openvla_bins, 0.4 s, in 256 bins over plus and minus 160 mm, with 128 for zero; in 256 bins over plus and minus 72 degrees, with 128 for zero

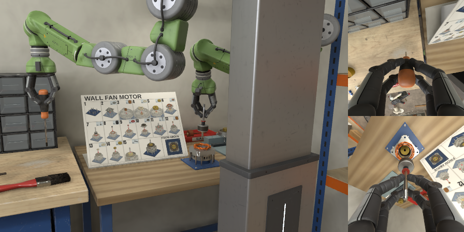R 124 -13 1257, 7 89 44, -95 -8 31, 2, tips 19 -9 146, 18 9 146, -18 4 146, -18 -6 146. L -454 -54 1080, -1 98 19, 98 -3 18, 7, tips 19 13 146, 18 -11 146, -18 -10 146, -18 12 146. Base. Camera 423, 1 -98 -19

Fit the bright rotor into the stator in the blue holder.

125 161 126 128 128 128 0 128 128 128 128 128 128 128 128 128 128 128 128 128 128 128 128 128 128 0 128 128 128 128 128 128 128 128 128 128 128 128 128 128 128
